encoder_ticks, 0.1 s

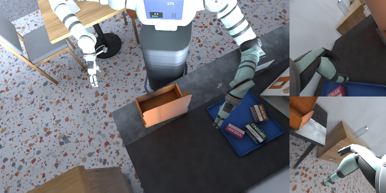R joints 88 104 -103 136 46 -45 90, 427 -333 913, 9 0 -100, 99 8 9, 81, tips 13 -10 103, 18 89 104, 4 90 105. L joints 27 49 -7 102 69 -70 23, 569 316 879, 21 -7 -98, -92 31 -22, 55, tips 13 -6 104, 18 -73 105, 4 -73 105. Torso joints 223. Base. Camera 804 96 1682, -35 -17 -92, -17 98 -12
3046,3237,871,3595,2575,1532,3068,81,13,-10,103,18,89,104,4,90,105,2353,2602,1971,3203,2838,1254,2305,55,13,-6,104,18,-73,105,4,-73,105,223,0,0,2048

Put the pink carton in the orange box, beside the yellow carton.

3047,3237,872,3595,2576,1531,3067,81,13,-11,103,18,89,104,4,90,105,2352,2629,2010,3095,2950,1298,2126,56,13,-5,104,18,-74,105,4,-74,105,223,0,0,2048
